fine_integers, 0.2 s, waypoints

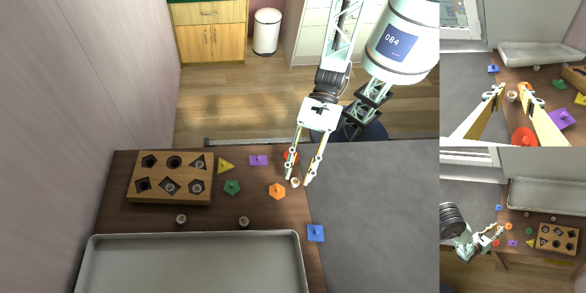R 831 154 49, 73 42 -54, 50 -87 0, 44. Base. Camera 1230 319 775, -31 -47 -83, -80 60 -4
83135,15354,4866,-24741,-6651,-13441,4421,0,0,0

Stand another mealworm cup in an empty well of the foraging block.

83233,15421,4637,-24767,-6645,-13443,4422,48,-29,-5
